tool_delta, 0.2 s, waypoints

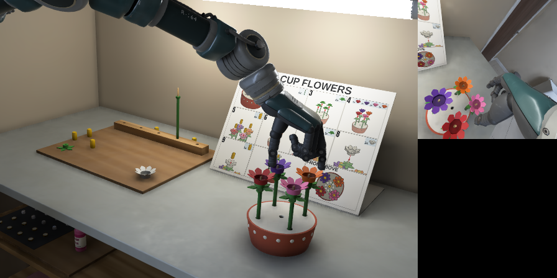R 174 345 844, 3 100 0, 98 -3 -20, 52, tips 15 3 126, 18 92 127, 5 47 97, -10 40 66, -21 39 59. Base. Camera 543, 1 34 94, 100 -3 0

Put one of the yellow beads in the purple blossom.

R500500500500500500544t500485497i505513498m501553529l500500500
